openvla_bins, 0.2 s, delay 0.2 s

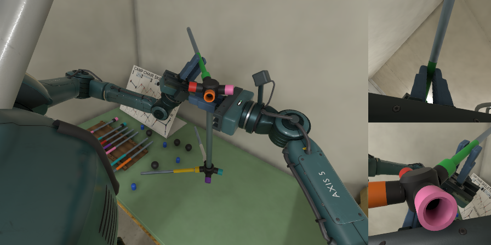R 31 -64 429, -82 -37 44, 57 -61 55, 18. L 38 -160 455, 53 -55 -64, -83 -19 -53, 11. Base. Camera 677, 8 -78 -61

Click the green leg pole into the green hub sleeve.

128 128 128 128 129 127 78 128 128 128 128 128 128 0 128 128 128
